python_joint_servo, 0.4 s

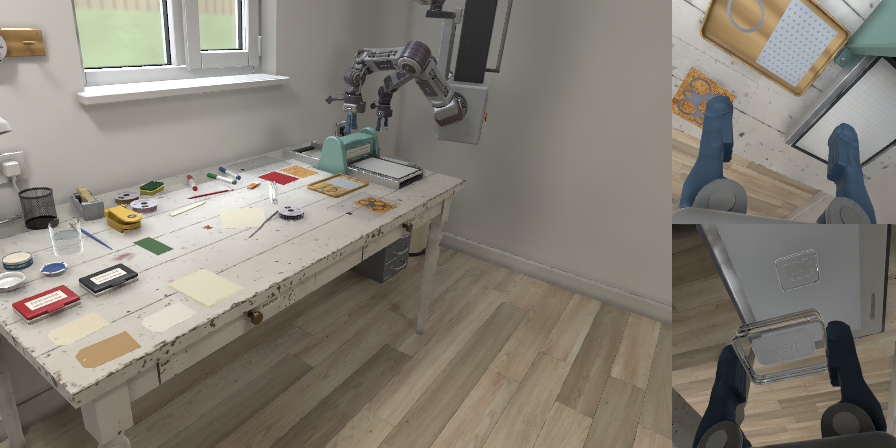R joints 126 34 -6 73 21 -45 -27, 420 -471 208, 0 0 -100, -33 -94 0, 59. L joints 153 40 33 104 71 -40 -43, 367 308 362, 0 0 -100, 0 -100 0, 72. Torso joints 476. Base. Camera -102 1958 743, 27 -87 -41, -95 -32 6
right.servo_j([2.195, 0.601, -0.097, 1.273, 0.362, -0.792, -0.479])
right.gripper.move(0.059)
left.servo_j([2.671, 0.690, 0.569, 1.818, 1.247, -0.704, -0.743])
left.gripper.move(0.072)
torso.move(0.476)
base.move(0.000, 0.000, 0.000)

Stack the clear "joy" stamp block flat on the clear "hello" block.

right.servo_j([1.997, 0.657, -0.062, 1.111, 0.277, -0.778, -0.490])
right.gripper.move(0.050)
left.servo_j([2.670, 0.690, 0.569, 1.818, 1.246, -0.704, -0.743])
